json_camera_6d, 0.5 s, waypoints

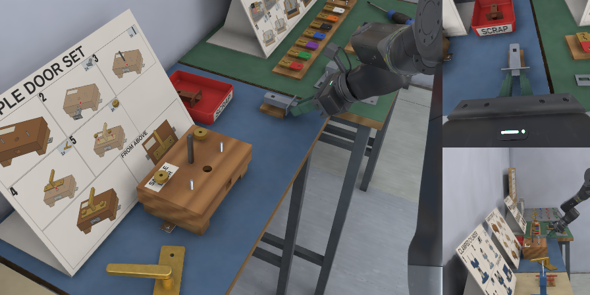R 177 -91 1067, -66 25 71, 47 -60 65, 15. Base. Camera 688, 0 -74 -68
{"arm": {"position": [0.177, -0.091, 1.067], "rotation": [-0.591, -0.759, -0.275, 0.470, -0.601, 0.647], "gripper": 0.015}, "base": [0.000, 0.000, 0.000]}

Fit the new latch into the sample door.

{"arm": {"position": [0.163, 0.023, 0.912], "rotation": [-0.595, -0.751, -0.285, 0.457, -0.608, 0.649], "gripper": 0.000}, "base": [0.000, 0.000, 0.000]}
